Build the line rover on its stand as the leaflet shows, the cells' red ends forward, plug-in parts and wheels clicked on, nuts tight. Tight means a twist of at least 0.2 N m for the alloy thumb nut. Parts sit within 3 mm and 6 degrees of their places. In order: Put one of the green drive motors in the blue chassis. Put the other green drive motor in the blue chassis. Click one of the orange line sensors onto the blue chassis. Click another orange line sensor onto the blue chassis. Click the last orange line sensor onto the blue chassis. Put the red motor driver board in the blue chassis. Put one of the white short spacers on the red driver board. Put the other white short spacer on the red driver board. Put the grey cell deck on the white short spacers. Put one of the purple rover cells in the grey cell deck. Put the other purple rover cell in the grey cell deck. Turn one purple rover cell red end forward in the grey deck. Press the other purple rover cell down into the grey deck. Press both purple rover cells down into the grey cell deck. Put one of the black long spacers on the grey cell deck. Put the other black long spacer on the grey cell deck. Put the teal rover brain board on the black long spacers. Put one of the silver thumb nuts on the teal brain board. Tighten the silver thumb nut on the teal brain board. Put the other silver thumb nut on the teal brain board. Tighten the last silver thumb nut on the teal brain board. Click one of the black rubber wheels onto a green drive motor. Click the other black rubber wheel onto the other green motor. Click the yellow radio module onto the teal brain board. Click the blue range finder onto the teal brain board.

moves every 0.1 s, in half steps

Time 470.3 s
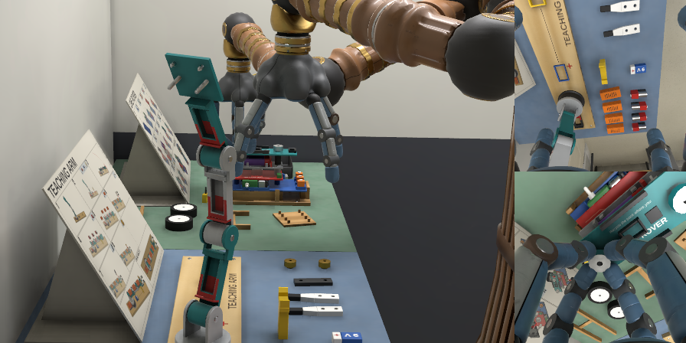C516 R494628775500600500508500400019t500480679i519500679m500519679r481500679e537574682 L518593603500600500580500560196t500610679i610500679m500390679r390500679e577537519

R502498502500522500500t500512494i482500490m500483490r518500490
R502498502500560500500m500483490
R502498502500586500500r517499490e494472491
R502498502500594500500
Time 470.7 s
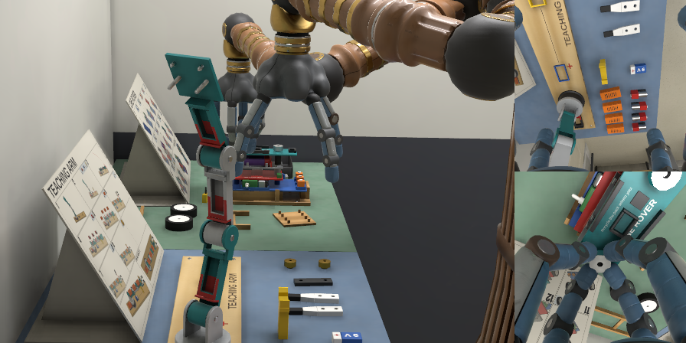C516 R494628775500600500468500405017t500481678i519500679m500518679r482500678e536570681 L518593603500600500580500560196t500610679i610500679m500390679r390500679e577537519

R502498502500594500500e493466493
R502498502500594500500
R502498502500594500500e493470495
R503498504500594500500
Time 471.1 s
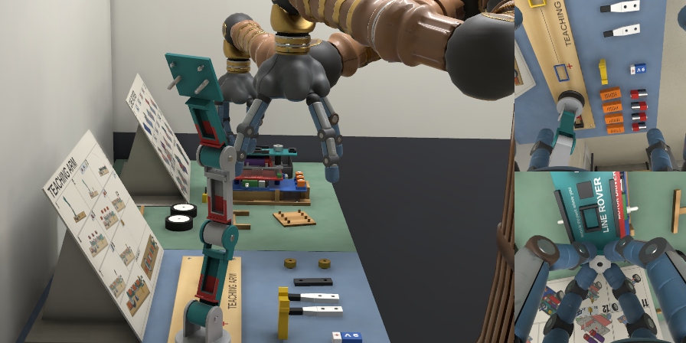C516 R494628775500600500413500450017t500481678i519500679m500518679r482500678e535564680 L518593603500600500580500560196t500610679i610500679m500390679r390500679e577537519

R502498502500594500500e493472497
R502498502500592500500
R502498502500592500500e494474499
R502498502500594500500
